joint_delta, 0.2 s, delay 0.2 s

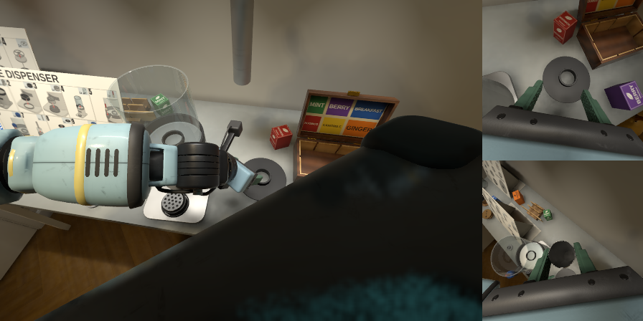R joints 153 52 -100 103 -81 77 35, 541 -245 449, 54 17 -82, 29 -96 0, 43. L joints 115 2 -110 109 -124 44 54, 373 -167 115, 20 -56 -80, -94 -35 0, 74. Torso joints 443. Base. Camera 155 -34 543, 49 -27 -83, -48 -88 0

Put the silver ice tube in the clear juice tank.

R506383574379570544427490 L498500499500499499500500 B500500500
